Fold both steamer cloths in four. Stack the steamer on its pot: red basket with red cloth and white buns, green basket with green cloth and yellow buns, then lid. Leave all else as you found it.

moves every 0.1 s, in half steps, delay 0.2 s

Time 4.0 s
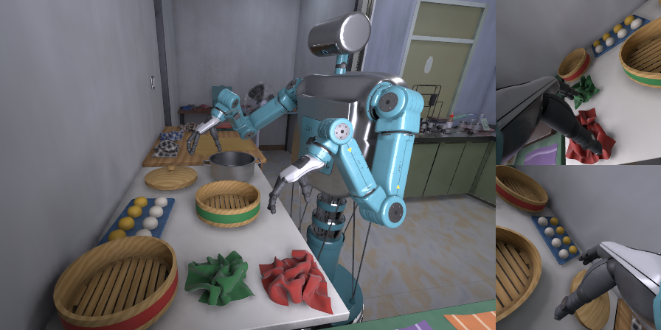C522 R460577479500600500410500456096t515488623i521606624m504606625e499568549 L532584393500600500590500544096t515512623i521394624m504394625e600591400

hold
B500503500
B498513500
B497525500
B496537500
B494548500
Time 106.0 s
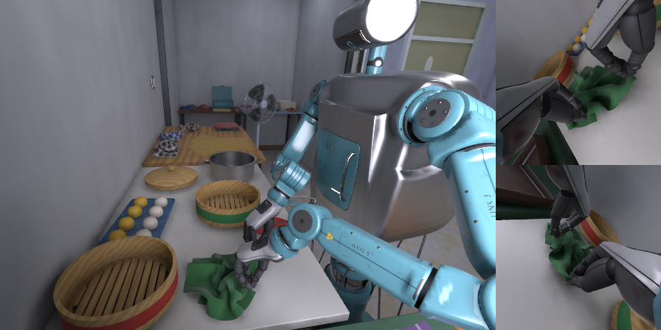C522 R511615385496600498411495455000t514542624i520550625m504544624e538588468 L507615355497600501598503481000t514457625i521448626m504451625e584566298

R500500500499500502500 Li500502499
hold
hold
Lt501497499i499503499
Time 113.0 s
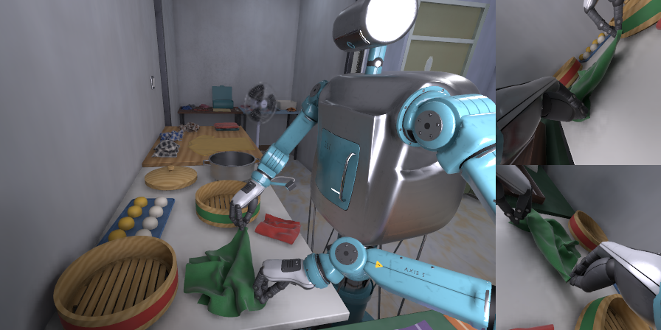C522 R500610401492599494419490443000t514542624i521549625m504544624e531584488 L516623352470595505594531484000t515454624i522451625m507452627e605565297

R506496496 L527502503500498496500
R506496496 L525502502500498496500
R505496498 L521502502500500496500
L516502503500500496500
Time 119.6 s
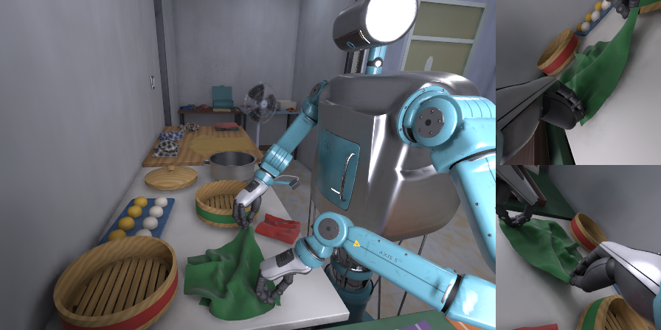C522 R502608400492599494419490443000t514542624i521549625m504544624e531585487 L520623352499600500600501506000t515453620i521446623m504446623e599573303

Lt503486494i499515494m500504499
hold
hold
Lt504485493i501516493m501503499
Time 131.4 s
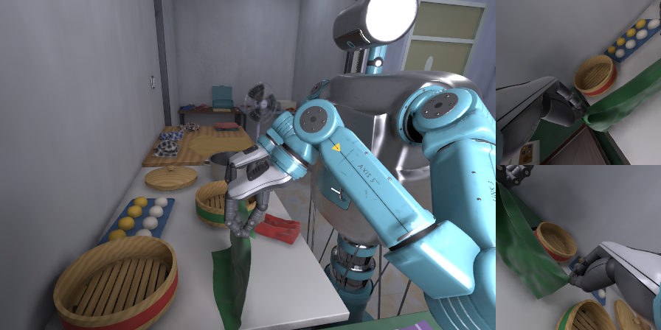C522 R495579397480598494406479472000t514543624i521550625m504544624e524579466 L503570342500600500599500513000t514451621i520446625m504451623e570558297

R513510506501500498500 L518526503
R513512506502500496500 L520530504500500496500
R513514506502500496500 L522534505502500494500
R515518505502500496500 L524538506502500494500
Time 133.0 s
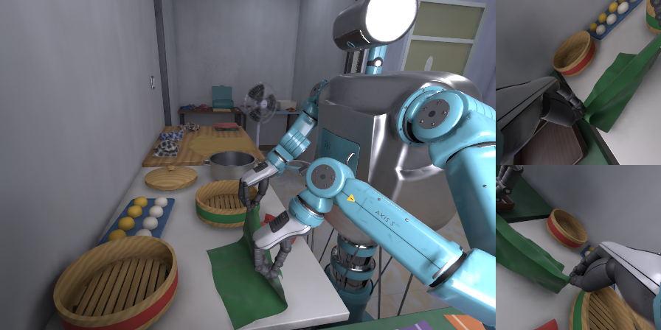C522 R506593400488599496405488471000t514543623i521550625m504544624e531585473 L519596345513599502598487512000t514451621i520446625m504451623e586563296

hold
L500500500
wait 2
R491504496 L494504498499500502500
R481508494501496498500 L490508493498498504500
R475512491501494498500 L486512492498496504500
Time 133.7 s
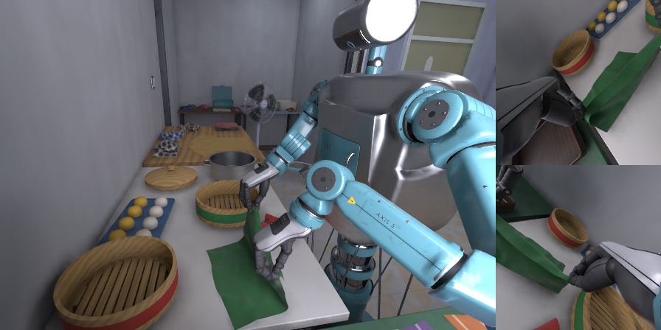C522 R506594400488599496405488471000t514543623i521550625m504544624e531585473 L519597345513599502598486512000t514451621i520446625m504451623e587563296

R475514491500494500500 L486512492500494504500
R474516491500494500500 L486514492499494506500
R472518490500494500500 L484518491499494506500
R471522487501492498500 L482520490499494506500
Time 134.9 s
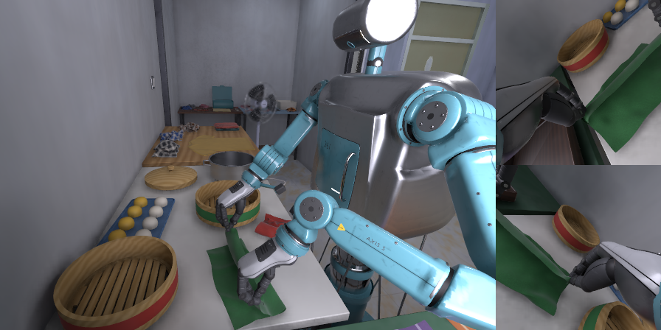C522 R490607394491600496409491460000t514543623i521550625m504544624e528583475 L509609340503600501597497523000t514451621i520446625m504451623e589568299

R483534493500496500500 L490528493499496502500
R487532494501496498500 L493526495499496502500
R490528493 L494524498
R491526496 L495522496499498502500
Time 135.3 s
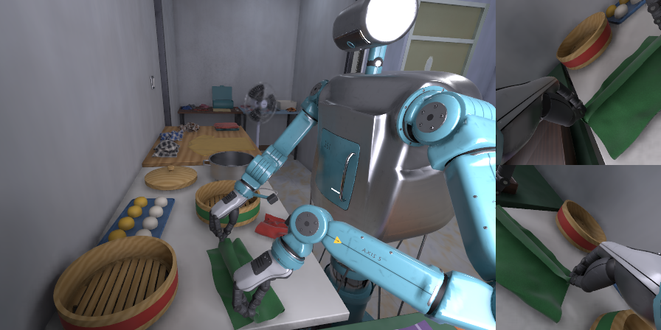C522 R486615392492600497410492457000t514543623i521550625m504544624e527582475 L507615338501600500597499526000t514451621i520446625m504451623e590570301

R493524497 L495520496
R496514498500498500500
L500504500
hold
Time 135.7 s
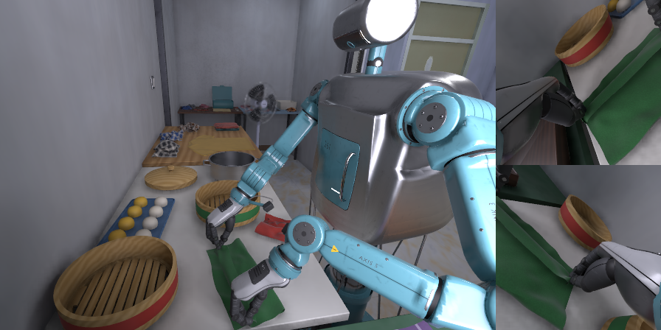C522 R484620391493600497411493456000t514543623i521550625m504544624e528583474 L506620337500600500596500527000t514451621i520446625m504451623e590572303

hold
hold
R500502496 L499502497
R501502492 L498502495
hold
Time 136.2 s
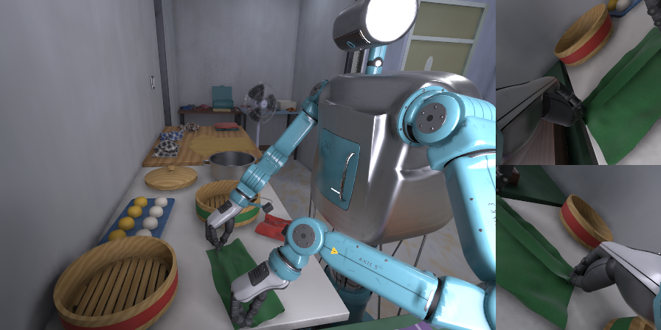C522 R484621391493600497411493455000t514543623i521550625m504544624e528583475 L506621337500600500596500527000t514451621i520446625m504451623e590572303

hold
L501500498
R501500498
hold
hold
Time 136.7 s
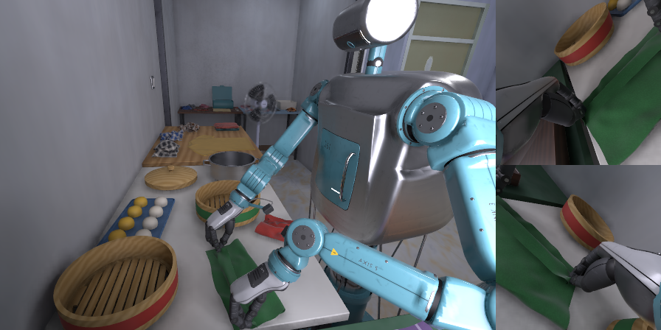C522 R484621390493600497411493455000t514543623i521550625m504544624e528583474 L506621337500600500596500527000t514451621i520446625m504451623e591572302

hold
Rt504520491i498485493m501496498 Lt504487493i500515493m501502499
Rt502503498i500503500m500509501 Lt502503500i500502498m500492502
Rt501485501i499516501m499518502 Lt501519503i500491500m500486502
Rt500479501i497521500m499523501 Lt501526504i500483501m500481503
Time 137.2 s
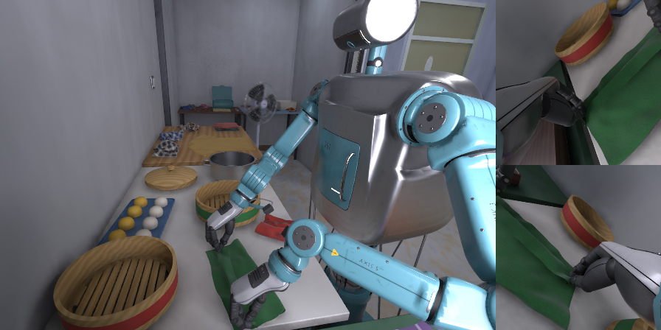C522 R484621390493600497411493455000t515543623i524549625m505545624e528583473 L506621337500600500596500527000t514451621i522447625m504450623e591572302

Rt500476501i498518499m500516500 Li500484501m500486501
Rt500487500m500512500 Lt500513501i500489501m500490501
Rt500495500 Li499495500
Ri500501500 Lm500497500
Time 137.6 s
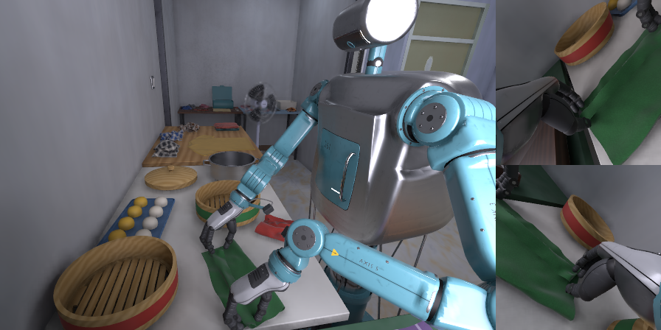C522 R484621390493600497411493455030t515523624i521570625m504567625e528583473 L506621337500600500596500527029t515475625i522431626m504432625e591572302

Rt500501500
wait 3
R500492500 L499492502
R498476499 L499476502
R497464501500498500500 L497462501500502500500
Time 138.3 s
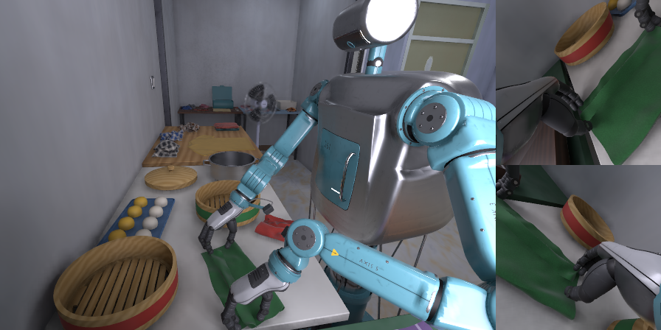C522 R484621390493600497411493455035t515521624i521572625m504572625e528583473 L506621337500600500596500527036t515478625i521428626m504428625e591572302

R497458501501494498500 L497456501500506500500
R497454503500490500500 L497456503500510500500
R499454506500486500500 L496456505500512500500
R502456512501480498500 L494454508500518500500
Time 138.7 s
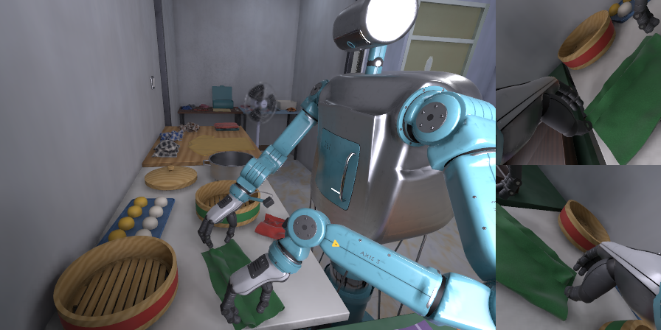C522 R484615390494600497412493454035t515521624i521572625m504572625e526581473 L505614337500600500597500526036t515478625i521428626m504428625e589570301

R502458516502472496500e471474531 L493456512500524500500
R505462519502466496500e471472537 L490462518500528500500
R506468522503464499500 L490470518500530500500
R506476520503464499500 L490478518500530500500
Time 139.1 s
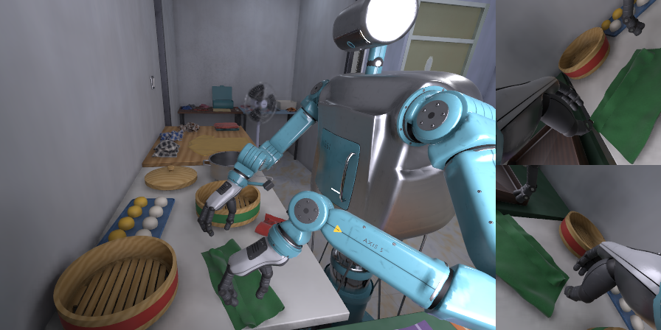C522 R484605392495600496419494441035t515521624i521572625m504572625e522578477 L504605339500600500599500513036t515478625i521428626m504428625e587566298

R505484518502466496500 L491484516502528501500
R503490514502476496500 L494490513502520501500
R500496509501488498500 L498496506500510500500
R502498501
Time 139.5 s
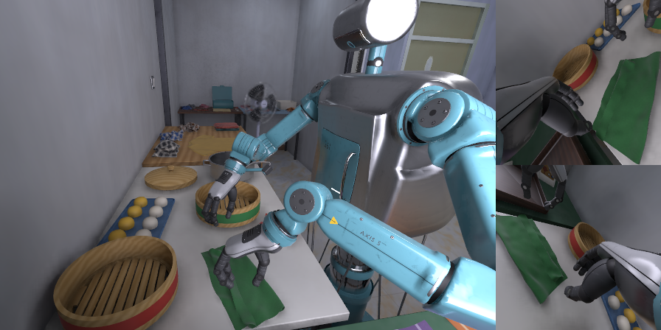C522 R485600396497600497437496423035t515521624i521572625m504572625e517573485 L502600342500600500600500492036t515478625i521428626m504428625e584563296

hold
R500500500
R500502500500502500500t500502500i500499500m500497500 L502500501500498500500t500496500i500504500m500503500
R501508492499506502500t500504500i500493500m500495500 L506506502501492503500t500493500i500506500m500505500
R504514480497510501500i500491500 L508512506500486504500i500506500
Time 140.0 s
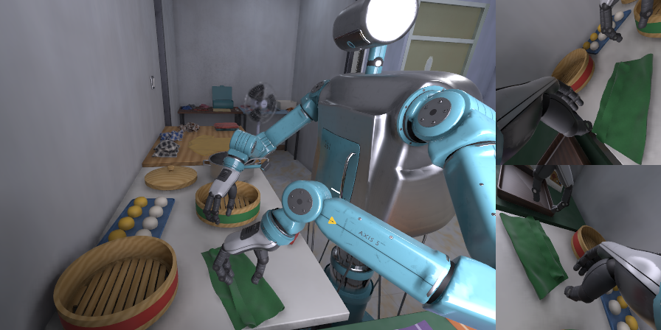C522 R486599397498600497441496419035t515521624i521572625m504572625e517572486 L502600343500600500599500488036t515478625i521428626m504428625e584562296

R506518472497512501500t500503500i500496500m500495500 L511518509499484506500t500494500i500506500m500505500
R506522472497514503500t500503500i500496500m500496500 L513524510499482506500m500505500
R506528472496516505500t500503500 L515528511501480507500t500494499i500504499m500502500
R507534473497516503500t500503500m500498500 L516532509501478507500t500499500i500501500m500502500
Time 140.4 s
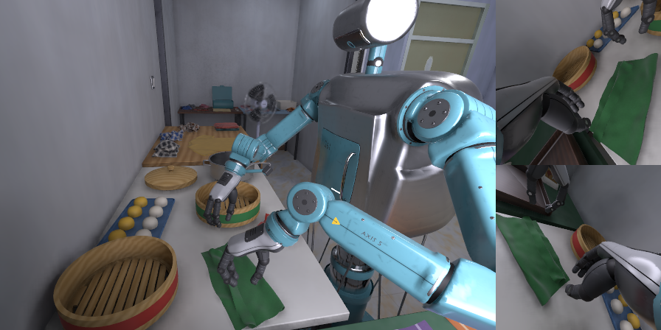C522 R486602394497600496436495423025t515525624i521565625m504567625e518574483 L503602344497600500600503496023t515471625i521434626m504433625e586565297

R507536475498514504500t500504500 L514538508499480506500e515526520
R505538478499514502500i500498500m500498500 L508540506498482504500
R503540484499512502500t500501500i500501500m501500500 L503540503499486502500
R500540489497510501500t500502500i500499500m500499500 L501540503500490500500t500501500
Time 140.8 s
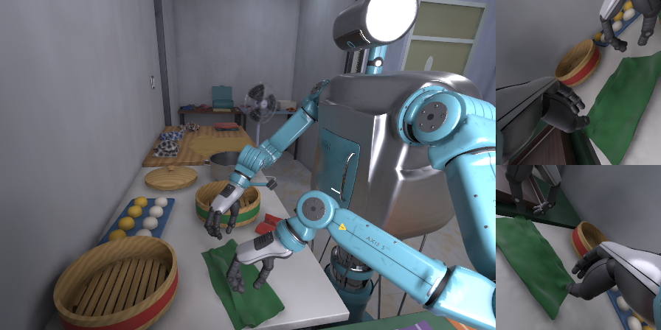C522 R487608388494600494428492431020t516528624i521563625m504564625e522579478 L506608346492600499599508511017t515468624i521437626m504436625e590570301

R501538494500508500500t499500500i500501500m500501500 L500540500500492500500
R502536496500506500500 L500536500500494500500
R501532498 L501532498500496500500
R500528500500502500500 L503528499
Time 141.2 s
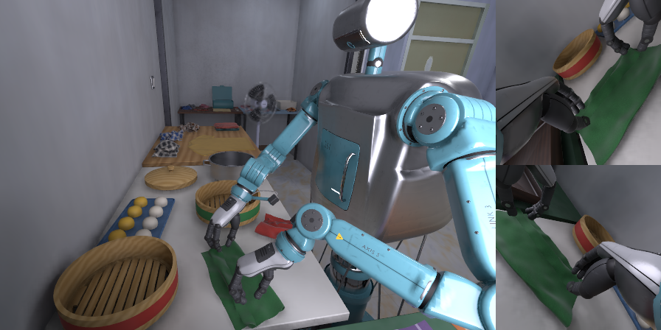C522 R487616386494600494423491436017t516531624i521562625m504563625e526582474 L506616346492600498598509519018t515469625i521437626m504436625e591575305

R500516500 L500516500
L500506500
hold
hold
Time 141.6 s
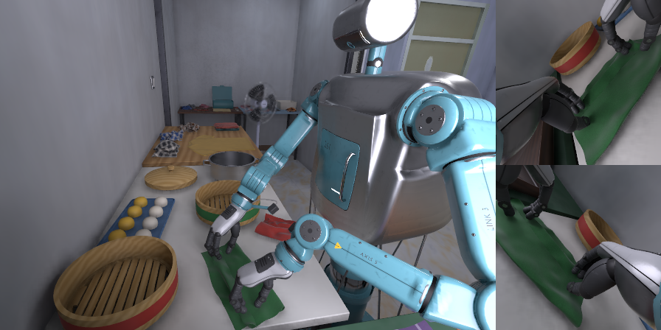C522 R488622386494600495422492438018t515530624i521563625m504564625e528583474 L507622346492600498597508521018t515470625i521437626m504436625e593576307

R499500497496500505500t500494500i500507500m500506500 L498500499498500504500t500505500i500495500m500495500
R497500497494500508500t500488500i500512500m500512500 L496500500499500508500t500511500i500489500m500490500
R496500498t500484500i500516500m500514500 L494500499t500516500i500485500m500486500
R494500498t501479500i500518500m500516500 L494500498t500521499i500483499m500485500
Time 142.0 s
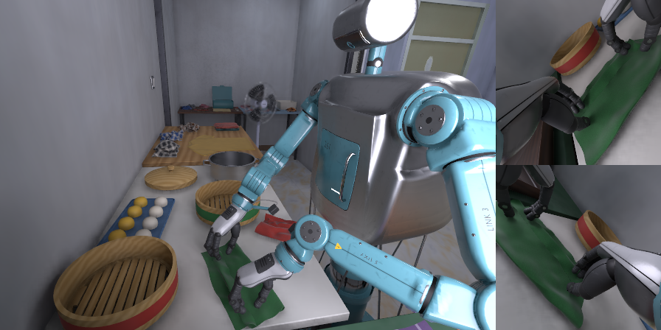C522 R487622385492599493422489438024t515528624i521566625m504567625e528583474 L506622346490599498597510520023t515472625i521434626m504434625e593576307

R493500497t501478499i500514500m500514500e493492497 L493500497t500524499i500485500m500484500
R493502495t501481499m500510500e491492496 L494502499501500498500t500521498i500490500
R494502498501500498500t500486499 L494502499t500516498
R495502496t499492499 L494502498499500497500t499509499
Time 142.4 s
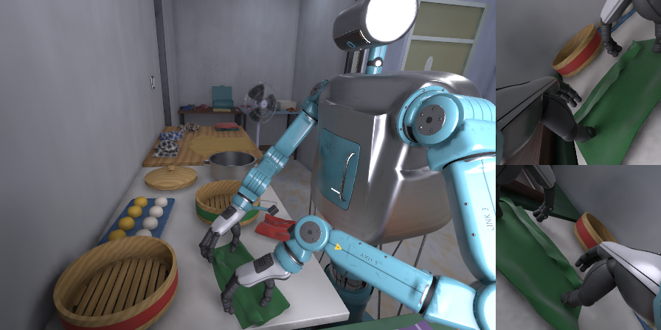C522 R486621384490599492423487438065t516506624i521586625m504585625e528583474 L505621346488599498597512521064t516494624i521414626m504415625e593576307

R495502496501500498500t498496500 L493500497t499504500
R495502496t498500500 L492500499t498500500
R494500498t498503500 L492500499501500498500t499496500
R493500497500500500500t498505500 L492500499t499494501
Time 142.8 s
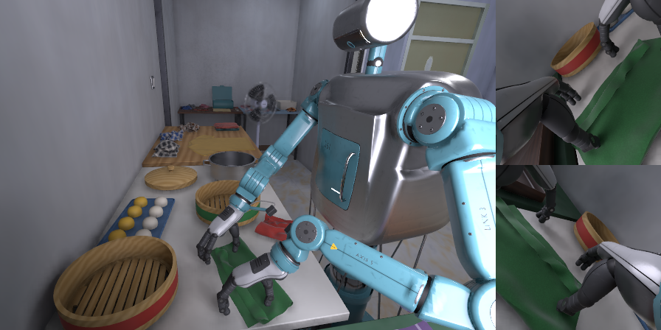C522 R485622383491599493422489438076t516496623i521588625m504588625e527582473 L504622345490599498597510521079t516505623i521412626m504412625e592577307

R493500495t498506501 L493500497t499493501
R493500495501500498500t499505501 L494500498t500493501
R495500496t500505501 L494500498501500498500t500494501
R493500495t500504500 L492500499t501495501
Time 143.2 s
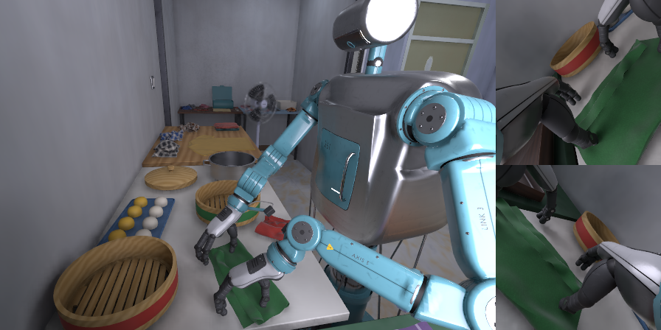C522 R484622383492599493422489438072t514501624i521588625m504588625e526582472 L502622345491600498597509521072t514499624i521412626m504412625e590577307

R493500495502500501500t501503500 L492500499
R495500496503500499500 L494500499t500499500
R497500497
hold
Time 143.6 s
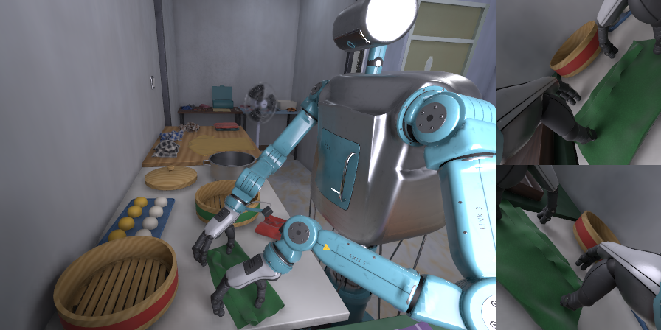C522 R483622382492600494422491438067t514505624i521588625m504588625e526581470 L501622345492600498597508521067t515494625i521412626m504412625e589577308

Lt500501500
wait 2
R500492500501500498500t500506500i500494500m500494500 L500492500501500498500t500495500i500505500m500506500
R500484500502500496500t500512500i500488500m500489500 L500482500t500489500i500510500m500511500
R501478498t500512500i500488500m500488500 L500478500t500489500i500511500m500512500
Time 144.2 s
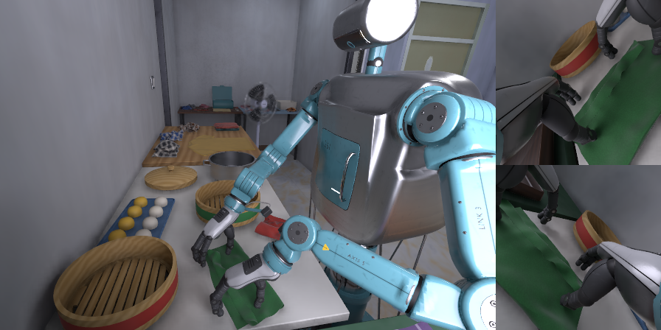C522 R483622381493600495422491438067t515506624i521588625m504588625e525581470 L501622345492600499597508521068t515495625i521412626m504412625e588577308

R505480498t500511500i500488500m500488500 L504480502t500490500i500511500m500512500
R508482497500498500500t500510500i500488500m500488500 L506484501t500490500i500512500m500512500
R511488496500496500500t500509500i500488500m500488500 L509488500500502500500t500490500i500513500m500512500
R515494496t500509500i500495500m500495500 L513492501t500490500i500509500m500507500
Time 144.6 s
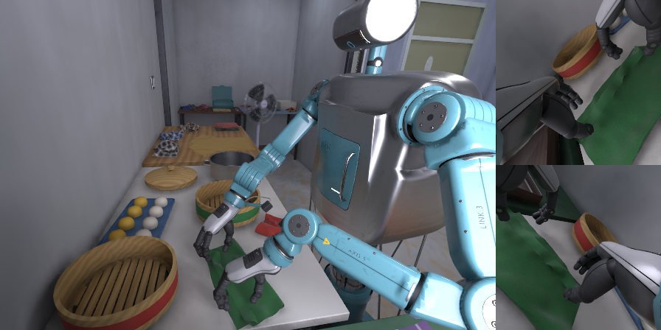C522 R483617381495600495422493438039t515519624i521573625m504574625e524580469 L501617345492600499598508521042t515483625i521425626m504426625e588576307

R518496493500496500500t500508500i500495500m500494500 L514496502501504498500t500490500i500507500m500505500
R518498493500496500500t500504500i500497500 L514498502t500495500m500503500
R518500495500496500500i500499500m500499500 L514500502500502500500t500500499m500501500
R518502495500496500500t500505499i500496499m500498499 L514502502500502500500t500496498i500504498m500503499
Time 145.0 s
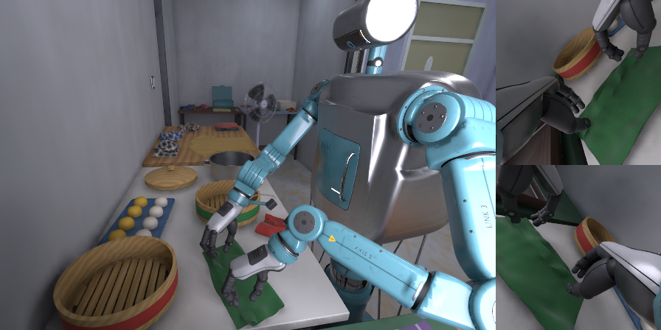C522 R486616380495600495424493436020t515529625i521564626m504564626e524580469 L504616345493600499598507519019t515471625i521437626m504436625e589575306

R518502493500496500500t500502500i500499500m500499500 L516502503500504500500t500498500i500500499m500501500
R516504494t500503499i500497499m500498499 L514504502i500499500
R513504495500498500500t500499500i500501500m500499500 L510504502500502500500
R511506496 L508506501
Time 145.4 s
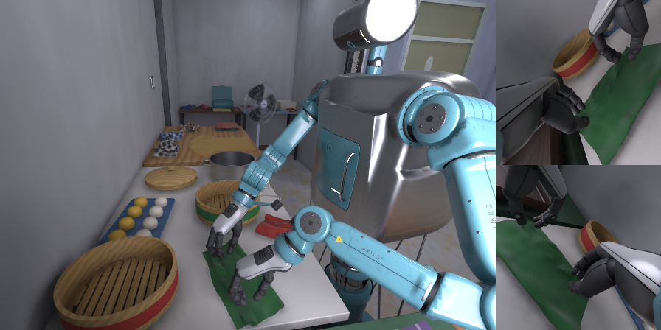C522 R490616379495600495426493434014t515533624i521561625m504562625e525581469 L507616346493600499598507517014t515468624i521440625m504438625e591574304

R508508497500498500500m500501501 L504508500
R503510499 L503510499
R500510500 L500510500e499498497
R500512500 L499512502
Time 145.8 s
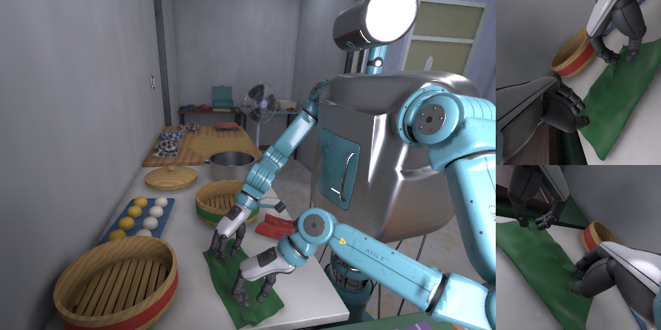C522 R492618378495600495426493433015t515532624i521562625m504562625e526581468 L508618346493600499598507516015t515468625i521438625m504438625e593574304

R500512500 L500512500
R500512500 L500512500
R500512500 L500512500
R500512500 L500512500
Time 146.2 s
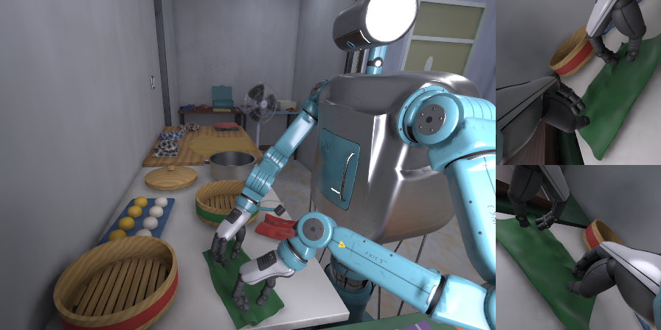C522 R492620378495600495426493433015t515532624i521562625m504562626e527582468 L508620346493600499598507516015t515468625i521438625m504438625e593574304

R500510500499500502500 L500510500
hold
hold
hold
